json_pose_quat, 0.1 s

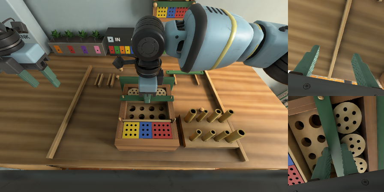R 445 -11 104, 0 0 -100, 100 -1 0, 20. L 455 319 165, 1 -1 -100, -1 -100 1, 61. Base. Head 0 53. Camera 197 0 436, 60 0 -80, 0 -100 0
{"right": {"position": [0.445, -0.011, 0.104], "rotation": [0.000, 0.712, 0.703, 0.000], "gripper": 0.020}, "left": {"position": [0.455, 0.319, 0.165], "rotation": [0.004, 1.000, -0.006, 0.003], "gripper": 0.061}, "base": [0.000, 0.000, 0.000], "head": [0.000, 0.924]}

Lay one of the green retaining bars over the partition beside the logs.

{"right": {"position": [0.445, -0.010, 0.104], "gripper": 0.033}}
